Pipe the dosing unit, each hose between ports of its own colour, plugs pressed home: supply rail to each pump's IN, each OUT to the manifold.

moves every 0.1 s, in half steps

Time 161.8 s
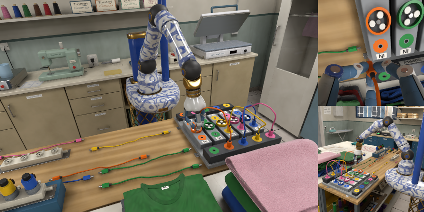C529 R535622419512599489590484459009t500487643i511506643m489506643e499515485

R546516532485522473500
R530526519490514482500
R515534511495508491500
R507530505
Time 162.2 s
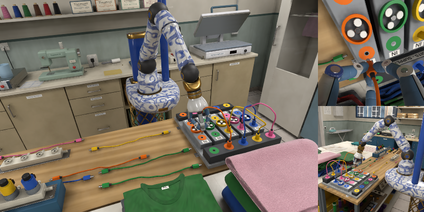C529 R541628422521596481583472452009t500487643i511506643m489506643e499513488

R501522502
hold
hold
R500500500
Rt500527481m535483468
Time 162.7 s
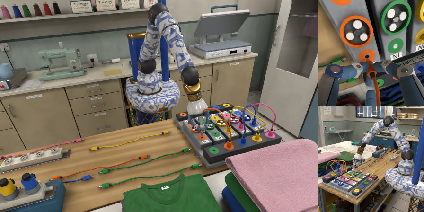C529 R541630422521596481583472452009t500487643i511506643m489506643e499514486

hold
R500502500
R502506499
R500512497502500499500
